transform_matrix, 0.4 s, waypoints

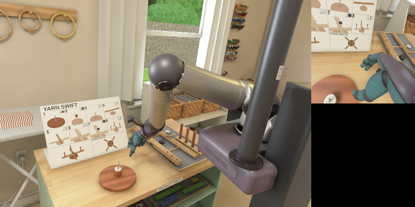R 448 304 896, 4 37 -93, 96 -28 -7, 60, tips 15 9 124, 24 85 125, 7 84 125, -10 40 66, -22 39 60. Camera -418 611 1479, 85 -40 -35, -40 -91 9
matrix: 0.282 0.958 0.041 0.448 0.886 -0.277 0.372 0.304 0.368 -0.068 -0.927 0.896; gripper: 0.060; thumb: 0.015 0.009 0.124; index: 0.024 0.085 0.125; middle: 0.007 0.084 0.125; ring: -0.010 0.040 0.066; little: -0.022 0.039 0.060

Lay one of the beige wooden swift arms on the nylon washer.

matrix: 0.539 0.822 0.182 0.510 0.752 -0.567 0.337 0.210 0.381 -0.044 -0.924 0.884; gripper: 0.049; thumb: 0.015 0.013 0.124; index: 0.024 0.080 0.125; middle: 0.006 0.081 0.125; ring: -0.009 0.040 0.066; little: -0.021 0.039 0.060
